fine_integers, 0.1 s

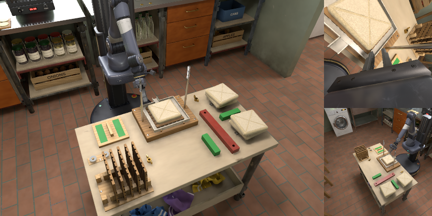R 507 19 124, 63 -2 -78, 72 -37 59, 23. Base. Camera 1467 -333 1055, -64 31 -70, 42 91 1
50731,1881,12359,21978,14727,7544,2333,0,0,0

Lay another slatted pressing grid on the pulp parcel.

52394,-2599,12881,23926,13327,8429,2333,23,16,0
